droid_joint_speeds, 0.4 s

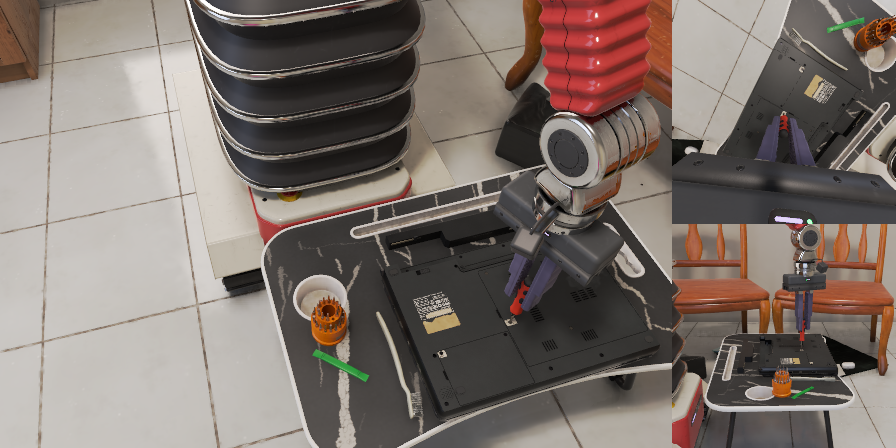R joints -14 89 64 0 28 82, 625 144 377, 0 0 -100, -93 -37 0, 16. Camera 922 -190 1023, -58 17 -79, 29 96 -1

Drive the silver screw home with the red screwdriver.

[0.00, -0.01, 0.04, 0.01, -0.02, 1.78, 0.95]
